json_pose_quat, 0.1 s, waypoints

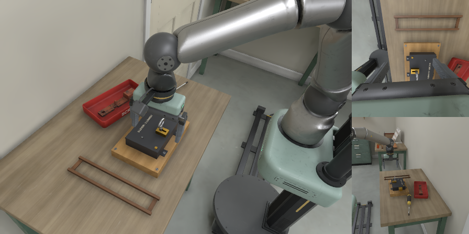R 440 378 185, 0 1 -100, 100 8 0, 110. Camera 268 756 665, 22 -66 -72, -90 -43 12
{"arm": {"position": [0.440, 0.378, 0.185], "rotation": [0.004, -0.678, -0.735, -0.001], "gripper": 0.110}}

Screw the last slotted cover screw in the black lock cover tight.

{"arm": {"position": [0.439, 0.379, 0.188], "rotation": [0.004, -0.676, -0.737, 0.000]}}
